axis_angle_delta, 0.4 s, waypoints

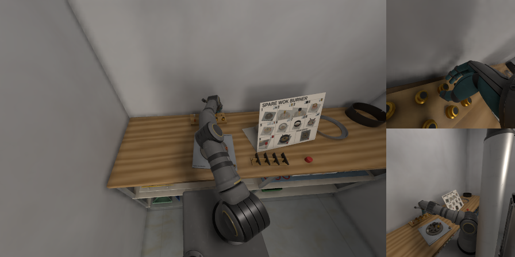R 704 -64 50, 15 11 -98, 59 -81 0, 28, tips 12 19 104, 20 60 106, 6 59 105. Base. Camera 17 153 693, 64 -5 -76, -7 -100 0

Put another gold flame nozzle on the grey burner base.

position: 0.0 0.1 -1.8; rotation: 0.21 -0.13 0.97 0.2; gripper: 2.8; thumb: 0.0 0.0 0.0; index: 0.0 -0.1 0.0; middle: 0.0 0.0 0.0
base: 0.0 0.0 0.0
